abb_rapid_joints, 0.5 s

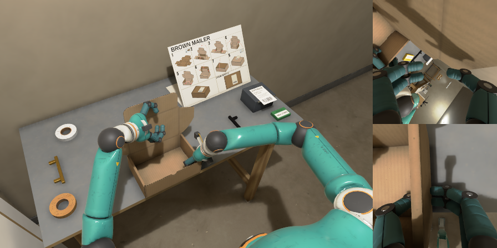R joints 89 48 -65 102 -124 80 -17, 577 -85 13, 39 6 -92, 1 -100 -6, 4, tips 0 -22 131, 12 -1 130, -12 -1 130. L joints 78 39 -16 90 -102 66 11, 652 27 251, 42 -80 -42, 60 -11 80, 41, tips 0 30 130, 12 -29 131, -12 -28 130. Torso joints 405. Base. Camera 45 276 930, 58 -34 -74, -50 -87 1
T_ROB_R: MoveAbsJ [89.1,48.4,-64.8,102.1,-123.7,79.9,-16.7], vmax, fine, tool0;
T_ROB_R: g_MoveTo 4.0;
T_ROB_R: Set_thumb [0.0,-22.1,131.0];
T_ROB_R: Set_index [11.5,-1.2,129.7];
T_ROB_R: Set_middle [-11.5,-1.0,129.7];
T_ROB_L: MoveAbsJ [78.3,39.1,-15.9,90.2,-102.2,66.3,10.5], vmax, fine, tool0;
T_ROB_L: g_MoveTo 40.8;
T_ROB_L: Set_thumb [0.0,29.7,129.5];
T_ROB_L: Set_index [11.5,-28.5,130.7];
T_ROB_L: Set_middle [-11.5,-28.0,130.4];
Set_torso [405.4];
Set_base [0.0,0.0,0.0];

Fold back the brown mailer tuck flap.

T_ROB_R: MoveAbsJ [87.7,53.5,-63.4,97.7,-120.4,74.9,-26.3], vmax, fine, tool0;
T_ROB_R: g_MoveTo 0.0;
T_ROB_R: Set_thumb [0.0,-5.0,120.8];
T_ROB_R: Set_index [11.5,-14.2,119.9];
T_ROB_R: Set_middle [-11.5,-13.8,119.7];
T_ROB_L: MoveAbsJ [99.8,36.7,-18.4,57.9,-96.1,78.2,16.0], vmax, fine, tool0;
T_ROB_L: Set_thumb [0.0,29.8,129.5];
T_ROB_L: Set_index [11.5,-28.0,130.2];
T_ROB_L: Set_middle [-11.5,-28.5,131.2];
